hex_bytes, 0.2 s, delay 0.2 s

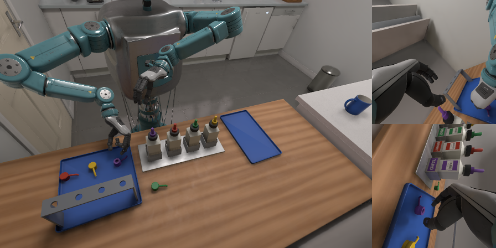R -228 645 404, -22 71 -67, 95 0 -31, 23, tips 15 20 124, 15 72 125, 6 43 74. L -120 441 493, -22 77 -60, 26 64 72, 46, tips 15 -16 124, 23 -77 125, 6 -77 126. Base. Camera 710, 7 75 66, 100 -10 0

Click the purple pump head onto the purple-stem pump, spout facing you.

80E8048308087FA805C618037B180C80485F80A8037FF816800800800800800800876800800800800800800800800800800800800
